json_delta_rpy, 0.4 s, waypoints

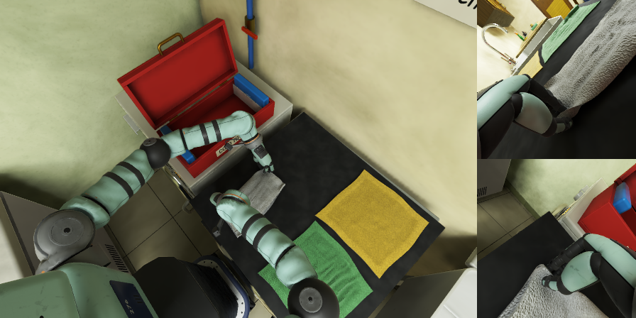R 377 147 869, 0 -15 -99, -2 99 -15, 3, tips 12 26 105, 19 42 105, 3 42 106. L 584 151 870, 0 -16 -99, -2 99 -16, 6, tips 14 -24 104, 17 -42 105, 4 -44 105. Base. Camera 322 -85 1693, 24 37 -90, 75 -66 -7

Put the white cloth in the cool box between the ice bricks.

{"right": {"position": {"x": 1.5, "y": -1.1, "z": 1.8}, "rotation": {"roll": 8.2, "pitch": 0.3, "yaw": 0.0}, "grip": 0.00, "thumb": {"thumb_x": 2.0, "thumb_y": 17.0, "thumb_z": -5.0}, "index": {"index_x": -2.0, "index_y": -11.0, "index_z": -4.0}, "middle": {"middle_x": 0.8, "middle_y": -8.2, "middle_z": -2.9}}, "left": {"position": {"x": -0.2, "y": -0.6, "z": 0.0}, "rotation": {"roll": 8.7, "pitch": 0.5, "yaw": 0.0}, "grip": 0.01, "thumb": {"thumb_x": -0.2, "thumb_y": -14.9, "thumb_z": -4.5}, "index": {"index_x": -0.4, "index_y": 7.6, "index_z": -3.4}, "middle": {"middle_x": 0.2, "middle_y": 3.6, "middle_z": -1.6}}}
